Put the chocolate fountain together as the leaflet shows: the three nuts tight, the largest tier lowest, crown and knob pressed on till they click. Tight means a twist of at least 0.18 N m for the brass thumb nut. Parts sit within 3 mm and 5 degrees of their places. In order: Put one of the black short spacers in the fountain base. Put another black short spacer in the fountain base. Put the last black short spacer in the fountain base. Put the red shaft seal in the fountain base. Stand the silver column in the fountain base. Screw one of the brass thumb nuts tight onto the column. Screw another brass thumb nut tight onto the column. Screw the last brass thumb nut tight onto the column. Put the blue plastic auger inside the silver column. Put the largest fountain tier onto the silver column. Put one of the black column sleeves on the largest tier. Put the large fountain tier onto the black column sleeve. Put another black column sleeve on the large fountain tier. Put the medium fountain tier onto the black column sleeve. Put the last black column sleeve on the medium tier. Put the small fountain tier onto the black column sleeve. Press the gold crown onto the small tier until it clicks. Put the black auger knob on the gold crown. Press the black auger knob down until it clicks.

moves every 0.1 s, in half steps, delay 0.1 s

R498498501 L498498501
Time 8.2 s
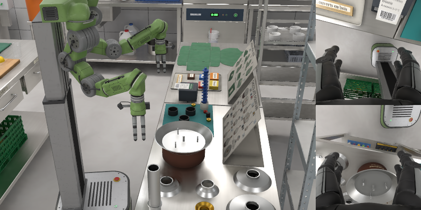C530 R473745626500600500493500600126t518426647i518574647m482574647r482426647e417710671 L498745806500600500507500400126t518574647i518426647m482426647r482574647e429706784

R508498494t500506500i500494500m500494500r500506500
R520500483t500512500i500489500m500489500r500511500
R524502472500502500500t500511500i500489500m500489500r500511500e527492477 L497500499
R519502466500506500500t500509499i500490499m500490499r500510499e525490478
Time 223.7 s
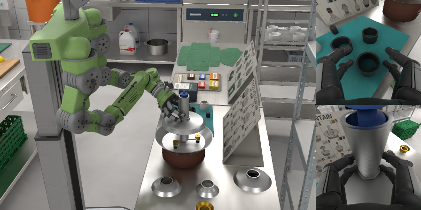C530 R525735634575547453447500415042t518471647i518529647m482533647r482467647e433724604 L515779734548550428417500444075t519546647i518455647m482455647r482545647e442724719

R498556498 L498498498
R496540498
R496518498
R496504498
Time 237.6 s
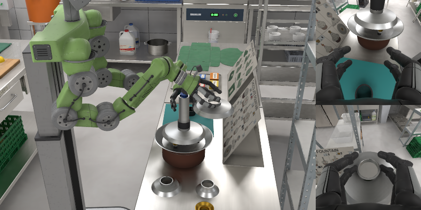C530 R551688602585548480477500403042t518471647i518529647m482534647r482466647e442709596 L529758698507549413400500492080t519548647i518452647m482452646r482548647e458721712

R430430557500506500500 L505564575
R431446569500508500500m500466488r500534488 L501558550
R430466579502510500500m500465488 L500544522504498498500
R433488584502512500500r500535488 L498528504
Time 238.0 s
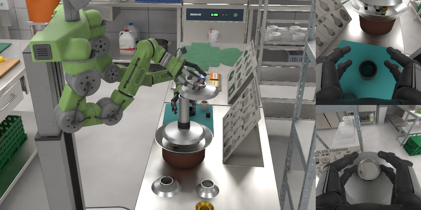C530 R536677617584548476472500404042t518471647i518529647m482534647r482466647e443706604 L530770710508549413400500490080t519548647i518452647m482452646r482548647e463722720

R440510582500512502500m500464487r500536487 L496512498
R453528572500508502500m500463487
R469542551500506500500r500537486 L498498498
R481554528m500462486
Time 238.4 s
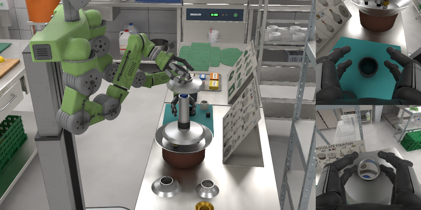C530 R526683633582548470466500406042t518471647i518529647m482534647r482467647e439707610 L529772710509550414401501490080t519548647i518452647m482452646r482548647e463723720

R491564511r500538486
R496558502m500461485r500539485
R498544498m500460485
R496526498r500540485
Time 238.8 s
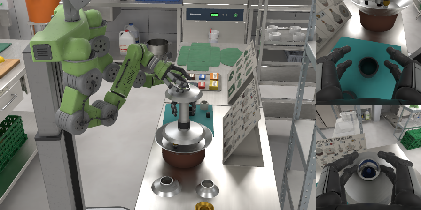C530 R525695635582548470466500406042t518471647i518529647m482534647r482467647e436713607 L530772710509550414401501490080t519548647i518452647m482452646r482548647e463723720

Rm500459484
hold
hold
R498498498
hold
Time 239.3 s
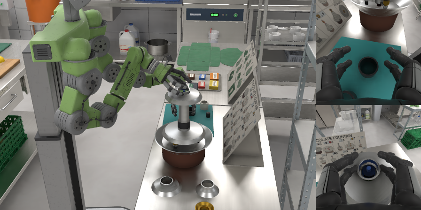C530 R525696635582548470466500406042t518471647i518529647m482533647r482467647e436714606 L530772710509550414401501490080t519548647i518452647m482452646r482548647e463723720

hold
L498496496
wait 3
R498500498
R498502498
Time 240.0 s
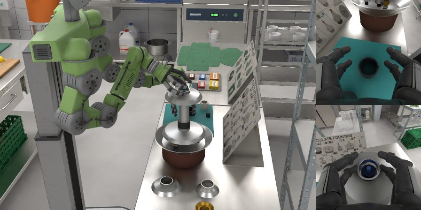C530 R525696635582548470466500406042t518471647i518529647m482533647r482467647e436714606 L530772710509550414401501490080t519548647i518452647m482452646r482548647e463723720

R498504496e504508502
R498506496e505514507 Le500500500
R498506498e506510503
R498506498e502504498
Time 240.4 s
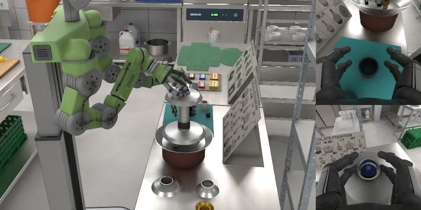C530 R526698634582548470466500406042t518471647i518529647m482533647r482467647e436716607 L530772710509550414401500490080t519548647i518452647m482452646r482548647e463723719

R498508498e500506500 Le502498502
R498508498
R496508498
R496508498
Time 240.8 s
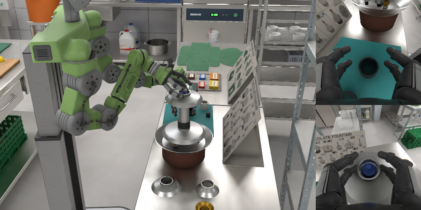C530 R526700634582548470466500406042t518471647i518529647m482533647r482467647e436717606 L530772710509550414401501490080t519548647i518452647m482452646r482548647e463723719

R496508498
R498506498
R498506498
R498506496
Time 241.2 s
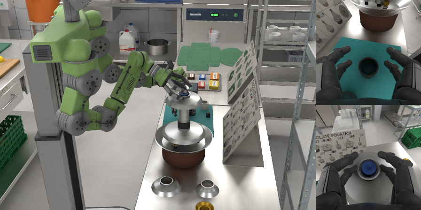C530 R526702635582548470466500406042t518471647i518529647m482533647r482467647e435718606 L530772710509550414401501490080t519548647i518452647m482452646r482548647e463723720

R496504496
R496502498
hold
hold
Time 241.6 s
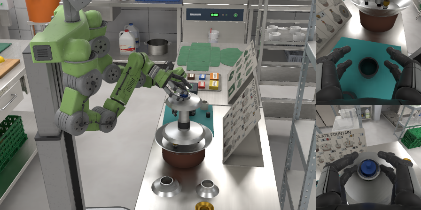C530 R526703634582548470466500406042t518471647i518529647m482533647r482467647e435719605 L530772710509550414401501490080t519548647i518452647m482452646r482548647e463723720

hold
R498514498e495496491 L496514498e506490505
R498532498 L496528498
R496548498 L496532498
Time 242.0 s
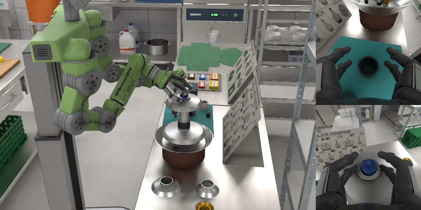C530 R526707634582548470466500406042t518471647i518529647m482533647r482467647e434719603 L529775710509549413400500490080t519548647i518452647m482452646r482548647e464721720

R496560498 L498528498
R498562498 L498514498
R498562498 L498504498
R496564498
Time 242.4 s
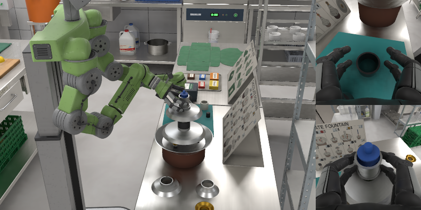C530 R526720634582548470466500406042t518471647i518529647m482533647r482467647e431724600 L529779710509549414401500490080t519548647i518452647m482452646r482548647e465722721

R496562498
R498548498
R498534498
R496516498
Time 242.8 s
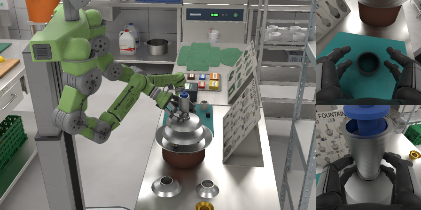C530 R526732634582548470466500406042t518471647i518529647m482533647r482467647e429728597 L529779710509550414401501490080t519548647i518452647m482452646r482548647e465722721

R496504500
hold
hold
R498498498t500488500i500511500m500483496r500517496
Rt500483500i500516500m500518500r500482500
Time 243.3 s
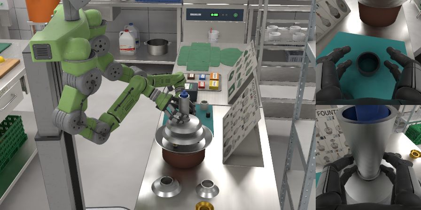C530 R526732635582548470466500406042t518470647i518529647m482534647r482467647e428728597 L529779710509550414401501490080t519548647i518452647m482452646r482548647e465722721

Ri500515500m500519500r500481500
Rm500519500r500481500
Rm500508499r500492499
Rm500498499r500502499
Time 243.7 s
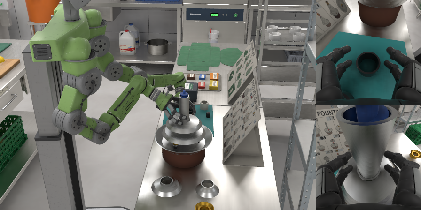C530 R526732635582548470466500406074t518454647i518545647m482552647r482449647e429728597 L529779710509550414401501490080t519548647i518452647m482452646r482548647e465722721

Rm500494500r500506500
Rm500495500r500505500
hold
hold
